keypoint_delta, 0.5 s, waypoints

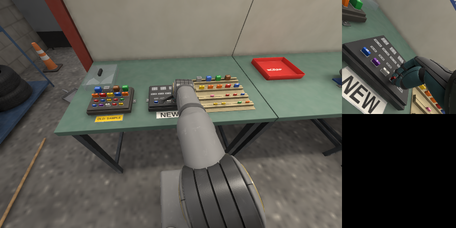R 21 451 451, 2 99 12, -9 -12 99, 0, tips 13 33 105, 20 45 105, 5 45 105. Base. Camera 505, 0 78 62, 100 0 0

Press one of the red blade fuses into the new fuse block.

R501520498499499499499500499t507540472i494479489m498479486 B500500500
